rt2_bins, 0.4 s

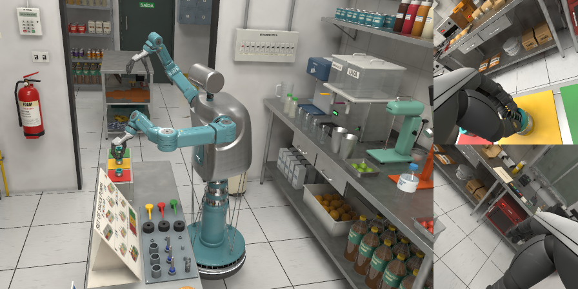R 403 -408 487, 0 0 -100, 100 0 0, 96, tips 15 -12 123, 21 106 124, 4 106 125. L 577 20 159, 3 -5 -100, -92 -40 -1, 12, tips 15 -32 125, 25 -59 126, 7 -60 125. Base. Camera 731 1739 1039, -34 -84 -42, -94 34 8

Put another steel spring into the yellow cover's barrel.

0 128 128 128 128 128 128 0 128 128 128 128 128 128 128 128 128 128 128 128 128 128 128 226 126 139 131 129 121 130 129 124 129 128 128 128
